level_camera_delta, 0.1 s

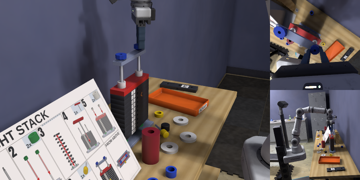R 18 239 964, 0 100 1, -13 -1 99, 32. Camera 1378, 0 39 92, 100 0 0

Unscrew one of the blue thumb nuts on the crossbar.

R500499496500439499468
